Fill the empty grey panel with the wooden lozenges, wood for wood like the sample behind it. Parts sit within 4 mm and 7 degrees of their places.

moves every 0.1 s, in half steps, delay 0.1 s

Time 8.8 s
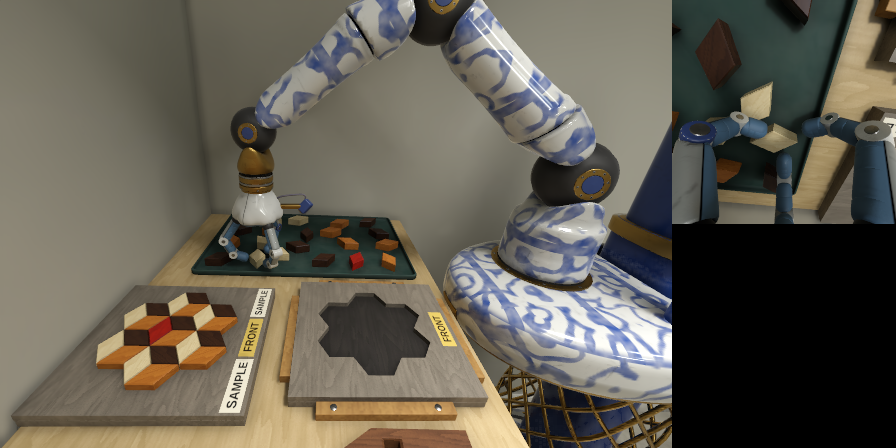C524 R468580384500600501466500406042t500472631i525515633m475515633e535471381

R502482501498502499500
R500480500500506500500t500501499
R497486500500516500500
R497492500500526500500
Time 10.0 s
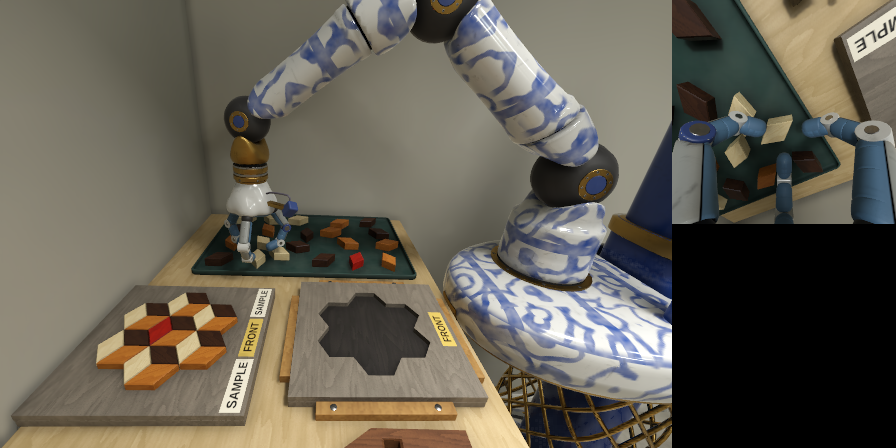C524 R466576384500600499408500462043t500470633i525515633m475515633e535471375

R496498499500534500500
R497498500500520500500
R500500500500508500500
hold
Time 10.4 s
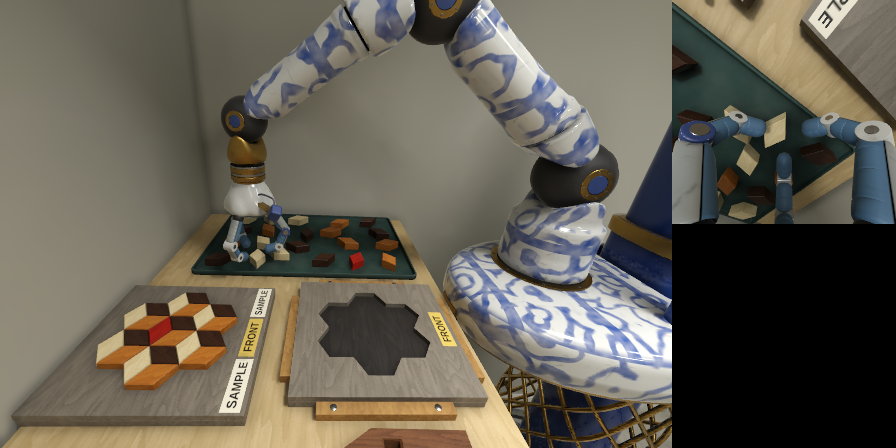C524 R465576384500600499402500482043t500470633i525515633m475515633e534472373

hold
hold
R500510500
R498520499
R497522500
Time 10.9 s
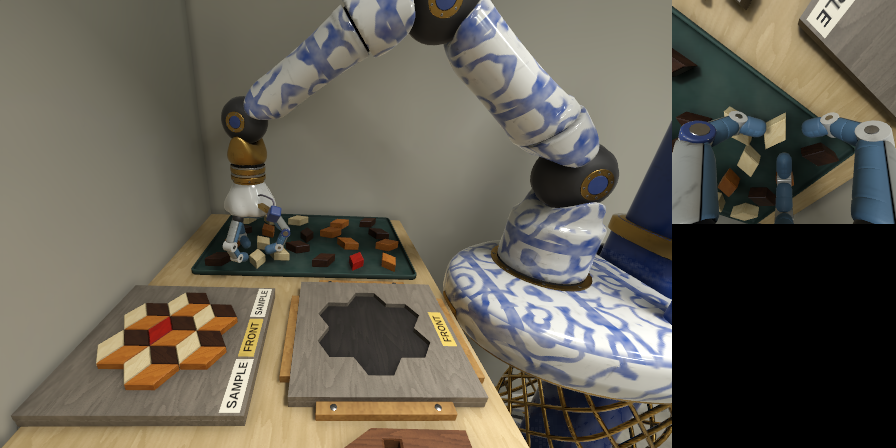C524 R465576384500600500401500483043t500470633i525515633m475515633e534472373

R500516500
R502508501
hold
R500500500
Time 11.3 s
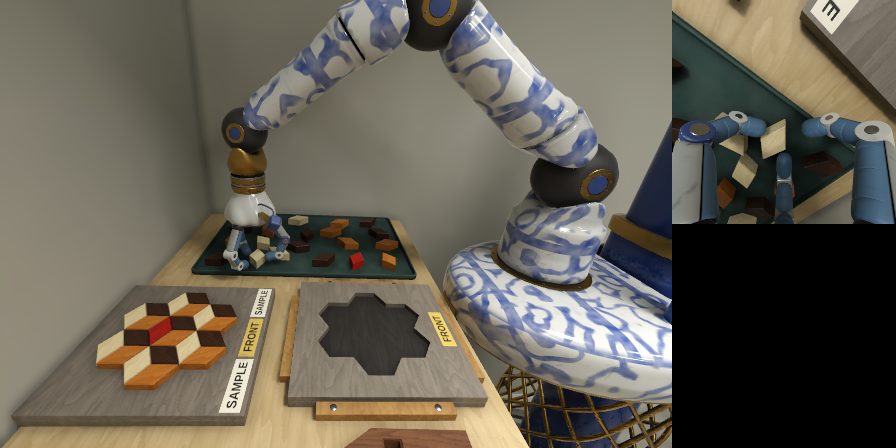C524 R465580384500600500401500483043t500470633i525515633m475515633e533474373

hold
Rt500504500i498498500m503498500
Rt500506500i496497500m504497500
Ri496497500m504497500
Rt500504500i495497500m505497500
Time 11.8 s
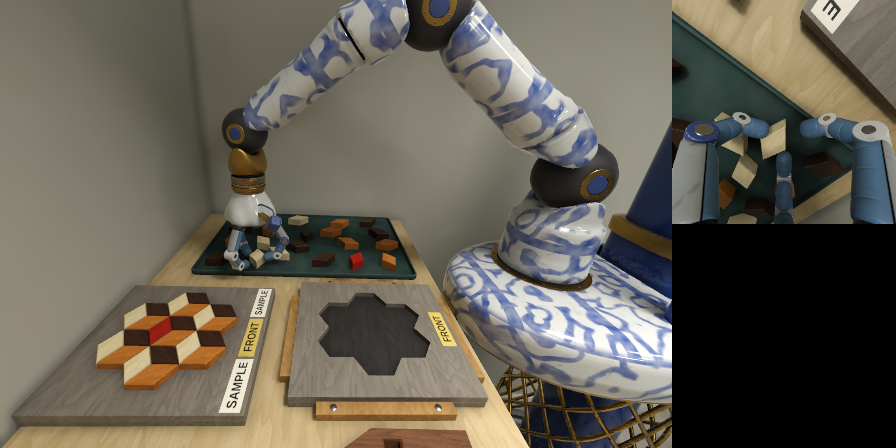C524 R465580384500600500401500483036t500475633i523513633m477513633e533474373

Rt500503500i495498500m504498500
Rt500503500
Rt500500499i498499499m502498499
Rt500501497i497498497m504496496
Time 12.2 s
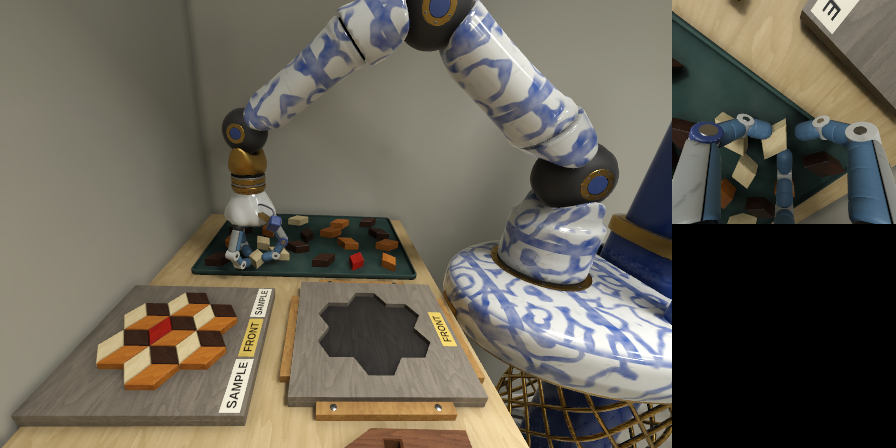C524 R465580384500600500401500483029t500477633i518511633m480512633e533474373

R500498500
R500482500t500504498i496498498m505496497
R500466500
R503458497m504496499
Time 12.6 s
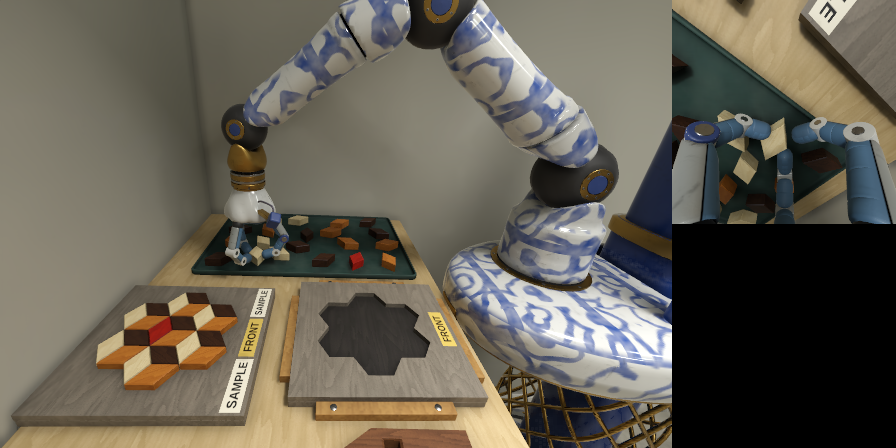C524 R465578384500600500401500483026t500476632i515509630m482512632e533473373

R506458492m503495498
R519468480500502500500
R535484464500506500500
R551492444501510498500
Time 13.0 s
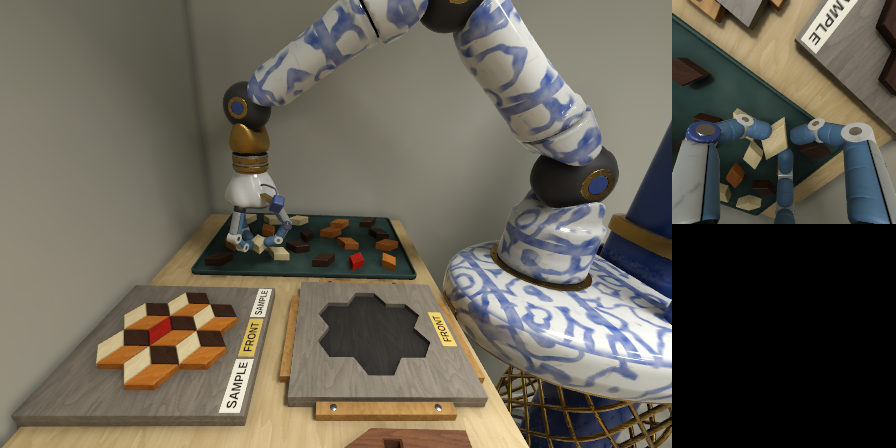C524 R469570379500600500401499485025t500476633i514508630m482512633e539467371

R563496430500510497500m503494497
R572500422498510499500
R574500419500512500500
R575502417500512500500
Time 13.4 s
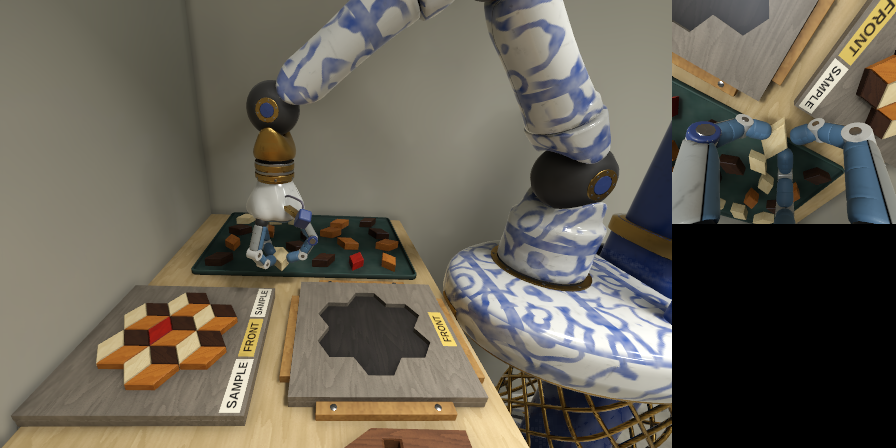C524 R482570365500600500400500492025t500476633i514508630m482512633e547460365

R574506419498512499500
R567508428498512499500
R556510437500510497500m502493497
R540510455500506497500
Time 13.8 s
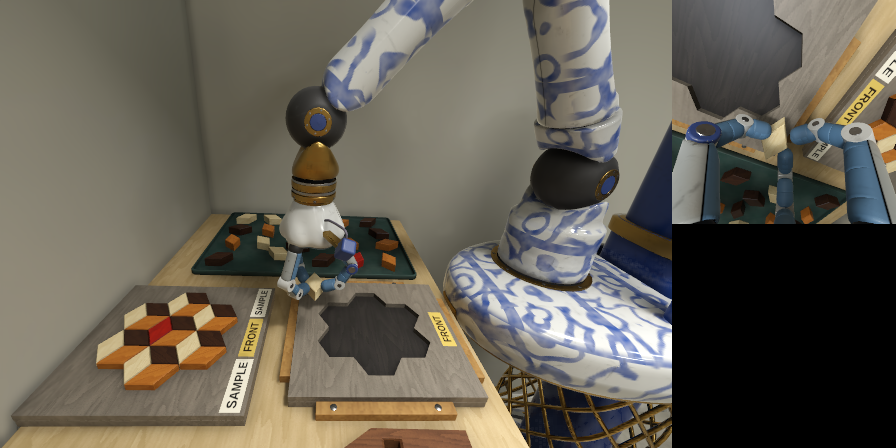C524 R499572347500600500400500502025t500476633i514508630m482512633e558454357

R524508473
R512504489498502499500
hold
hold
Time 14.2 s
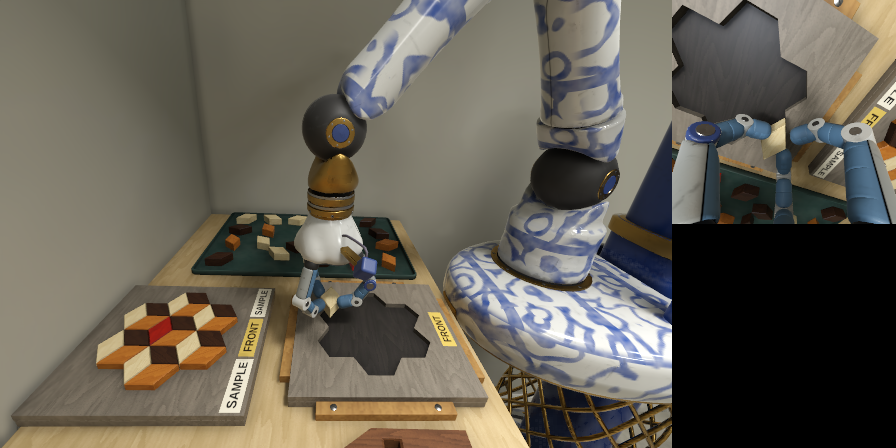C524 R503573343500600500400500504026t500476633i514508630m480511633e559454356

hold
R499506502497494500500
R499514502494490501500
R500518503
R500518503
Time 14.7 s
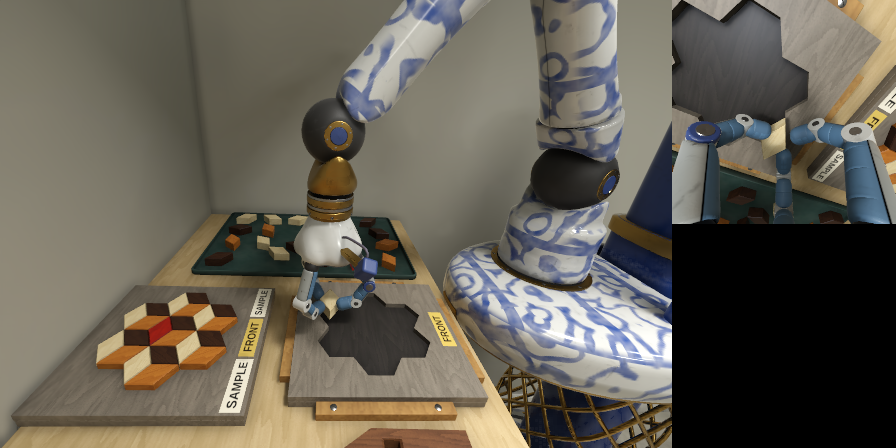C524 R502575343500600497400500500026t500476633i514508630m480511633e558455357

R500516500
R500514500
R497510500
R497506500
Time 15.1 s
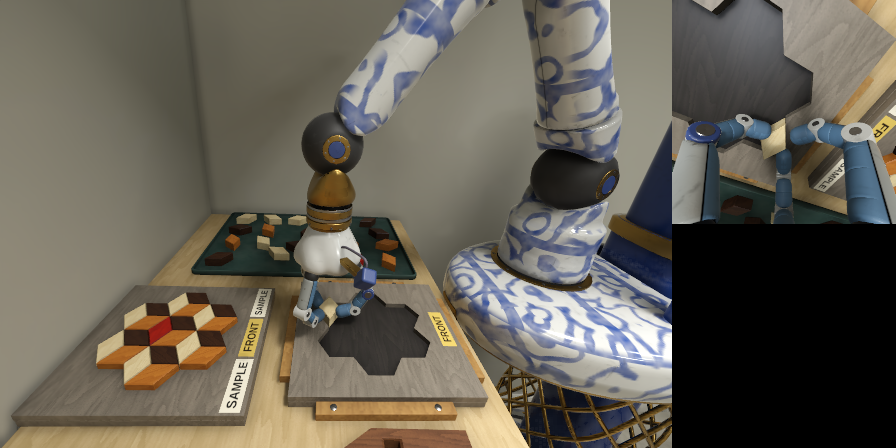C524 R502578343500600497400500500026t500476633i514508630m480511633e556456356

hold
R499500502
hold
hold
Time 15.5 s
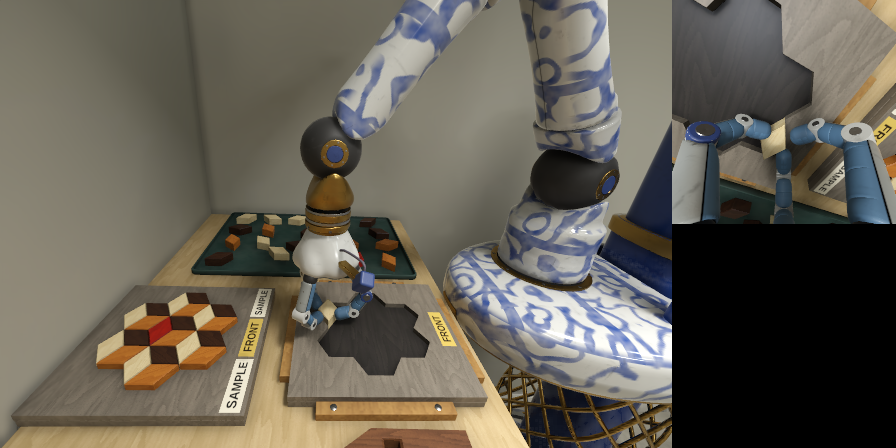C524 R502579344500600497400500500026t500476633i514508630m480511633e555456356

Rt500503498m503496498
Rt500501499m501499499
Rt500499500m499500500
Ri501501500m499501500
Rt500498500i502501500m498501500
Rt500497500i503502500m497502500
Rt500494500i507504501m495503500
Rt500496500i509505502
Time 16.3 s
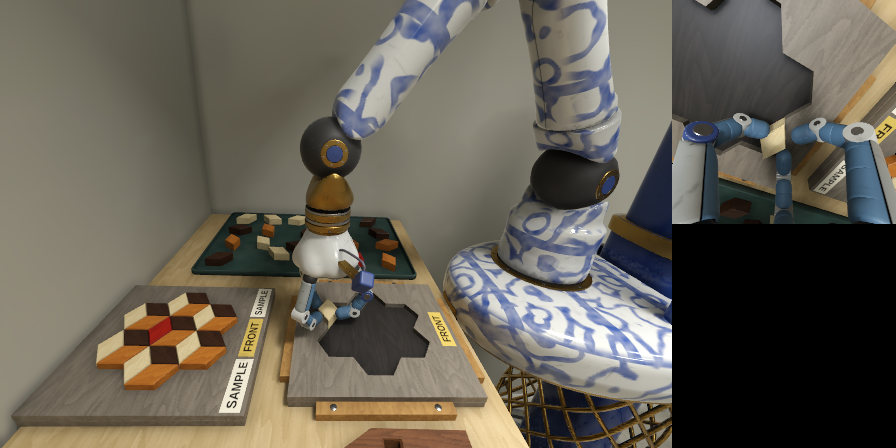C524 R502579344500600497400500500030t500474633i515509630m479512633e555456356

Rt500498500i508504502
hold
R500498500i503501501
R500484500
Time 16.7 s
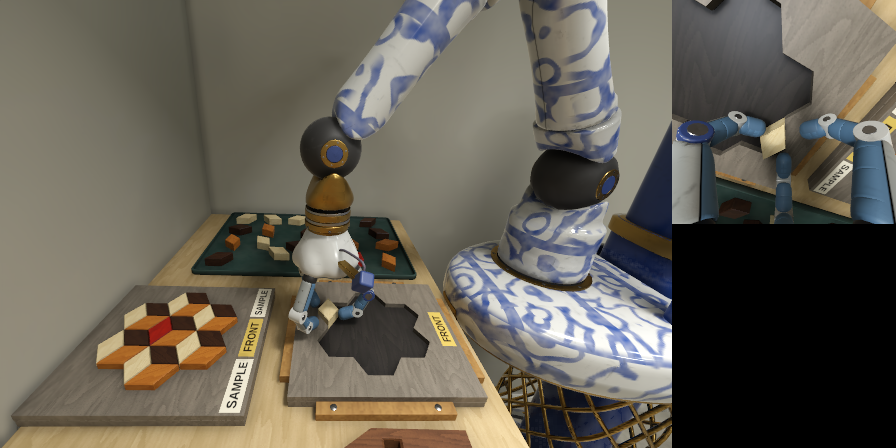C524 R502579344500600497400500500042t500470633i524514632m475514633e555456356

R500470503
R500462516500510500500
R501464534501522498500
R499476558501536498500
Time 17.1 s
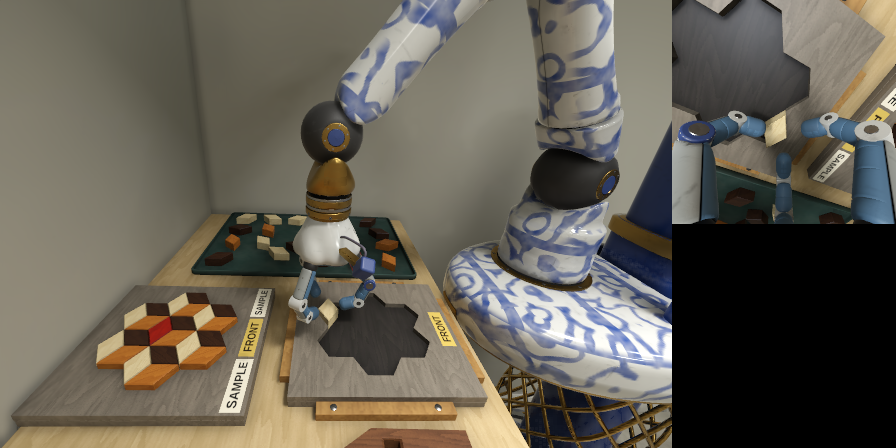C524 R502573345500600497400500503043t500470633i525514632m474514633e558454358

R501490578501548498500
R501496594503558500500
R500500601504562498500
R499504602504564498500
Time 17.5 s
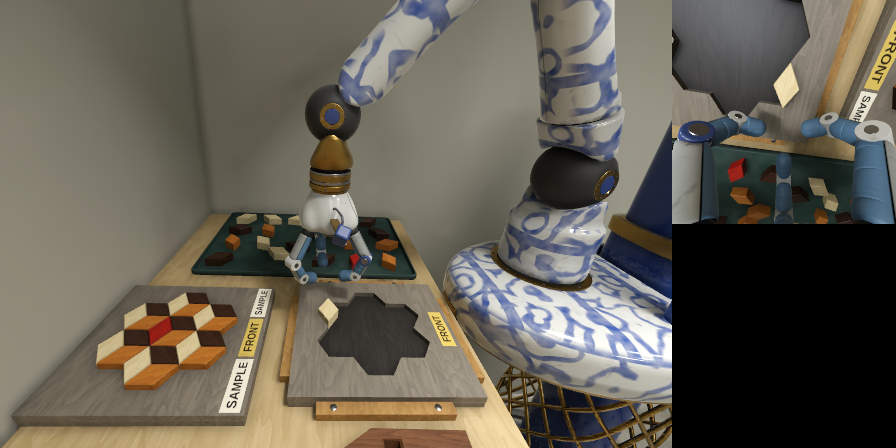C524 R502570361500600498407501537043t500470633i525514632m474514633e561452362

R500510601503564500500e483508512
R502516592503556500500
R501518578503548500500
R500518554503534500500
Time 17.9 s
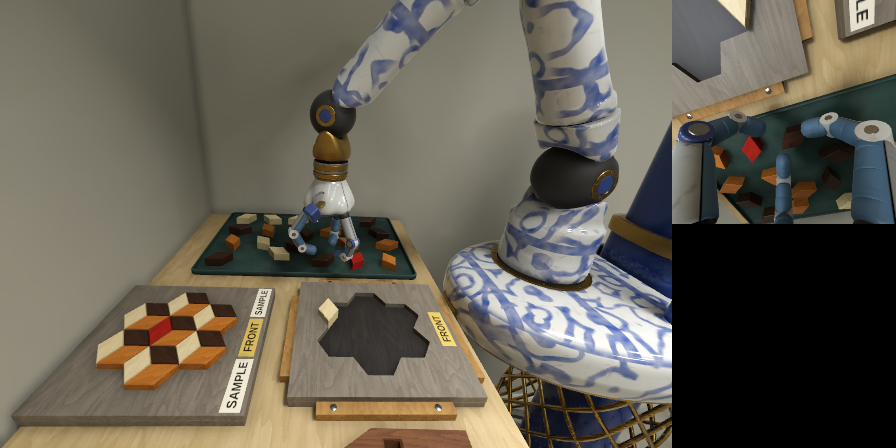C524 R502572383501600499434501575043t500470633i525514632m474514633e557453366

R499512533502520501500
R500506516502510501500
hold
hold
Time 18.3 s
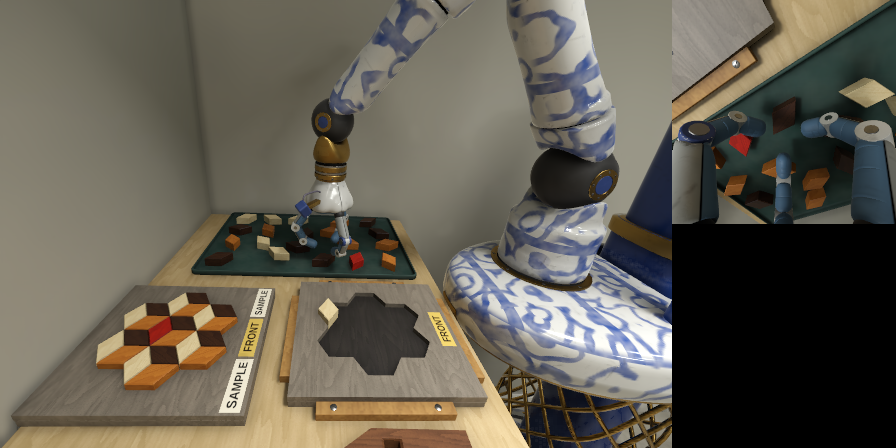C524 R502575391500600500449500586043t500470633i525514632m474514633e554455367

hold
R501512498
R501524498498498499500
R500526500
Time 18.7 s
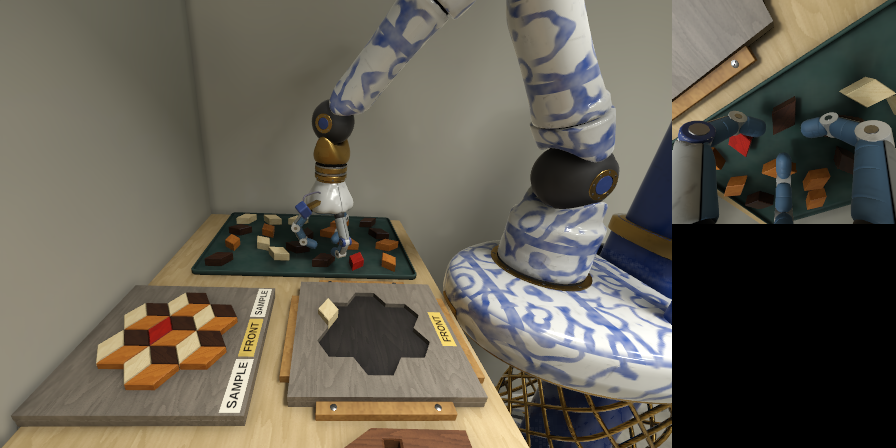C524 R502576391500600500449500586043t500470633i525514632m474514633e553456367

R500522500500500500500
hold
hold
R502500501
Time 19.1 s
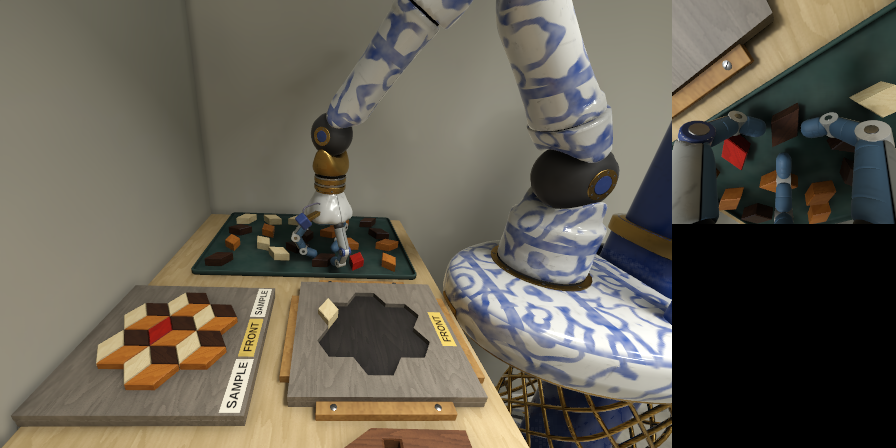C524 R502580391501600500449501586043t500470633i525514632m474514633e550458368

hold
Rt500504500i498499501m503499500
Rt500506500i496498501m505498500
Rt500506500i496498500
Rt500504500i495497500m504497500
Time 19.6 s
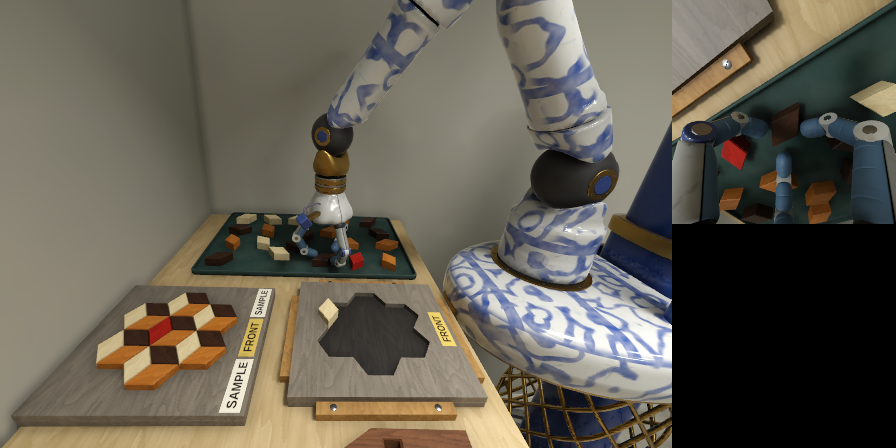C524 R502581391501600500449500586038t500473633i524514633m476514633e550458368

Rt500503500i496498500m504497500
Rt500499500i499499500
Rt500500498i498498498m502499498
Rt500502498i496497497m503498497
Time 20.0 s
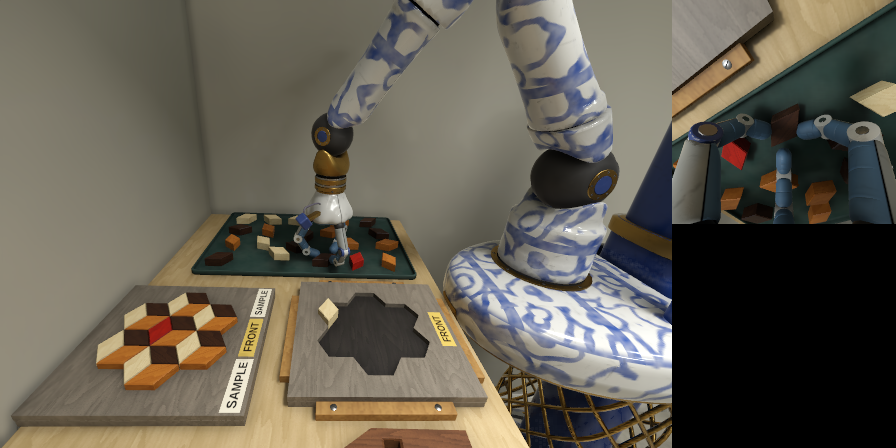C524 R502581391501600500449500586030t500477633i520512633m481511633e550457368

R500498500
R500482500t500504499i496497498m503498499
R500466500i496496498
R500456497500502500500
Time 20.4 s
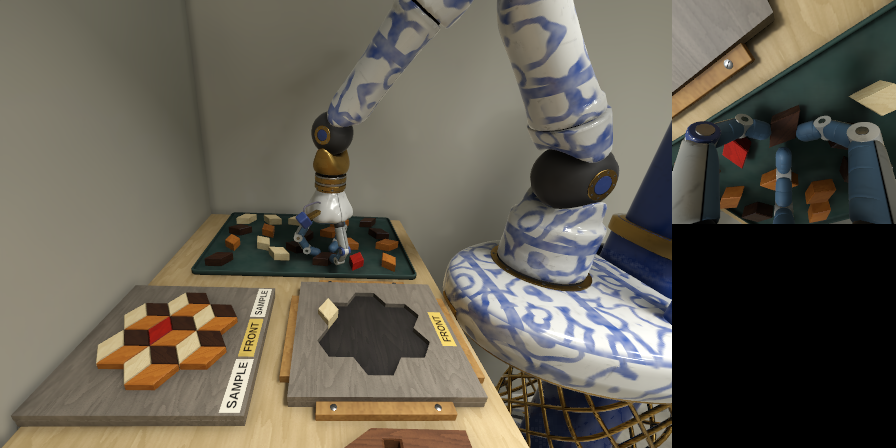C524 R502578391501600500449500586026t500476632i519512632m484509630e553456368

R502456491500506500500i496495498
R507466472500518500500
R514480452500532500500
R520492428501548498500
